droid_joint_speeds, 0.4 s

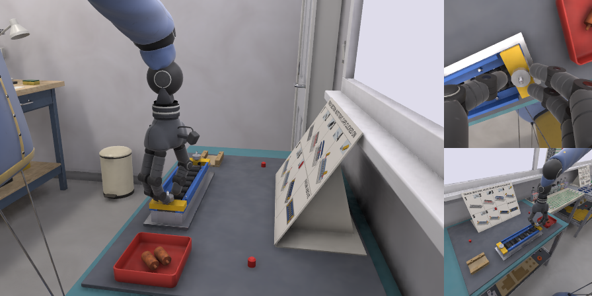R joints 122 37 -123 128 -65 13 -54, 604 -174 95, 0 0 -100, -65 -76 0, 28, tips 0 -26 177, 15 25 178, -15 25 179. Torso joints 581. Base. Camera 665 -941 442, 8 95 -30, 100 -8 1

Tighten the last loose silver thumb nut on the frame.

[0.06, -0.03, -0.08, 0.02, 0.07, 0.01, -1.82, 0.82, 0.000, 0.000, 0.000, 0.000, 0.000, 0.000, 0.000, 0.000, 0.000, -0.003, 0.000, 0.000, 0.000]
